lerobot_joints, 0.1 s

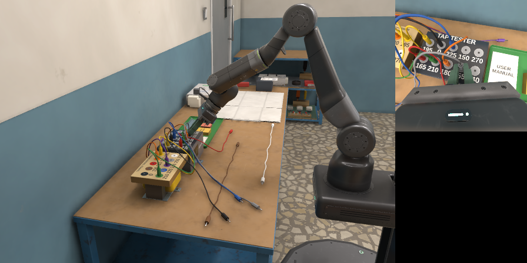R joints 7 36 85 37 27 -54, 665 -65 117, 61 20 -76, 30 -95 0, 11. Torso joints 322. Base. Camera 294 1139 628, 25 -89 -38, -96 -26 -3
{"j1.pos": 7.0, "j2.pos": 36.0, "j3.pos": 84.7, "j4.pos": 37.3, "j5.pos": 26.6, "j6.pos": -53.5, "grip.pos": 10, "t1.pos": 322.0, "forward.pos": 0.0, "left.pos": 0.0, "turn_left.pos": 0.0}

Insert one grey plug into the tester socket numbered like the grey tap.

{"j1.pos": 6.9, "j2.pos": 36.0, "j3.pos": 84.7, "j4.pos": 37.2, "j5.pos": 26.6, "j6.pos": -53.4, "grip.pos": 24, "t1.pos": 322.2, "forward.pos": -0.1, "left.pos": 0.0, "turn_left.pos": 0.0}
